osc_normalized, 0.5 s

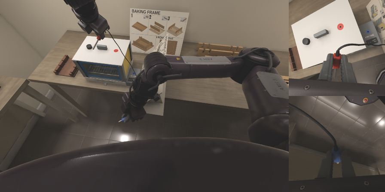R 303 59 183, -17 44 -88, -93 -37 0, 14. L 615 134 382, 48 3 -88, -59 -73 -35, 14. Base. Head -6 60. Camera 123 -7 687, 49 -5 -87, -10 -100 0

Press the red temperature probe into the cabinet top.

[0.000, 0.000, 0.000, 0.000, 0.000, 0.000, 1.00, 0.000, 0.000, 0.000, 0.000, 0.000, 0.000, 1.00, 0.000, 0.000, 0.000, 0.000, 0.000]
